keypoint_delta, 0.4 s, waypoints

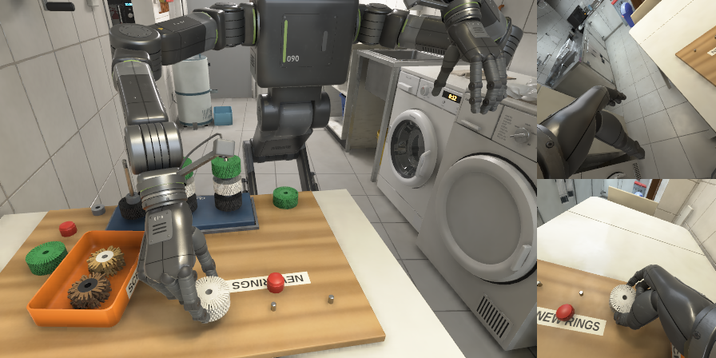R -83 360 301, 34 94 -1, -3 0 -100, 32, tips 15 14 124, 15 79 125, 6 44 64, -10 41 57, -21 40 52. L 372 162 614, 0 100 0, -20 0 98, 96, tips 15 12 123, 21 -106 124, 4 -106 125, -13 -107 122, -28 -104 102. Base. Camera 421, 0 49 87, 100 -1 0

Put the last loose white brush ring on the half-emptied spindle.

R446451564500499485500499515t501516498i501485498m500501499r500501499l500501499 L499499501500501500500501500 B500500500
